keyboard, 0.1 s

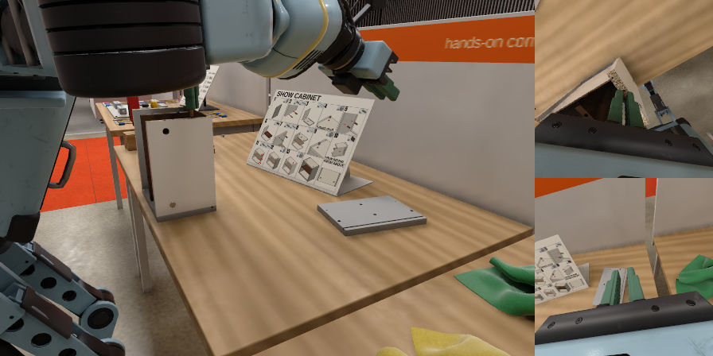R 208 56 616, 72 50 48, 56 0 -83, 14. L -171 102 800, 0 100 0, -29 0 -96, 6. Base. Camera 1139, 0 33 94, 100 -1 0

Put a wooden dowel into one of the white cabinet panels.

L> f4 x6
